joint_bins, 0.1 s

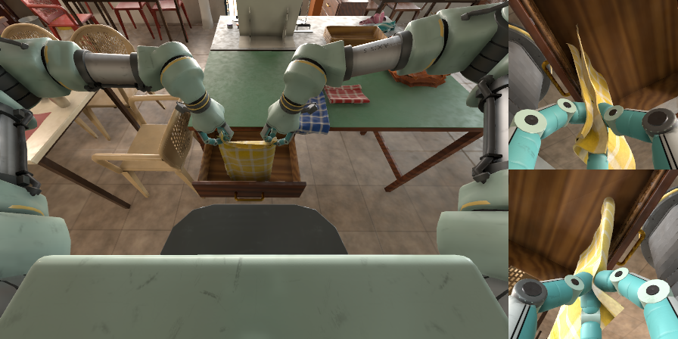R joints 108 28 -111 116 -108 71 72, 464 -58 978, 14 20 -97, -99 11 -12, 0, tips 0 -8 144, 8 5 145, -6 1 144. L joints 101 37 -101 117 -114 82 62, 465 101 978, 14 -20 -97, 99 10 12, 0, tips 0 8 143, 7 -5 143, -7 1 142. Torso joints 370. Base. Head 0 58. Camera 95 0 1389, 53 0 -85, 0 -100 0

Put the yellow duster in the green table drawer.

128 128 128 128 128 128 128 61 128 128 128 128 128 128 128 128 128 128 128 128 128 128 128 128 48 128 128 128 128 128 128 128 128 128 128 128 128 128 128 128
